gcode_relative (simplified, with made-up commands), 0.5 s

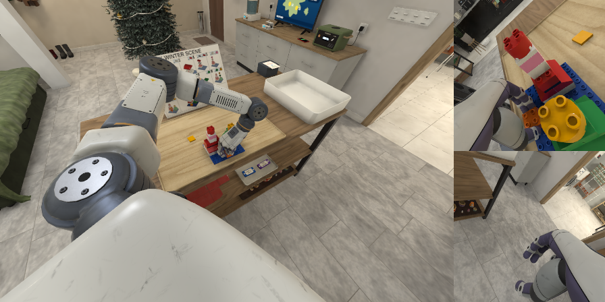R 467 -432 989, 0 0 -100, 99 17 0, 38, tips 15 20 125, 24 73 126, 6 74 125, -10 40 66, -21 39 60. L 432 307 837, 0 0 -100, 93 -36 0, 25, tips 14 -27 124, 22 -67 125, 6 -67 125, -10 -43 56, -22 -42 51. Base. Head 40 52. Camera 107 47 1362, 48 40 -78, 64 -77 0

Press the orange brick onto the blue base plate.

T1 G91 G1 X0.0 Y0.0 Z0.0 A0.0 B0.0 C0.0 S38.6
T2 G91 G1 X-1.9 Y-2.9 Z-8.3 A0.0 B0.0 C0.0 S10.4
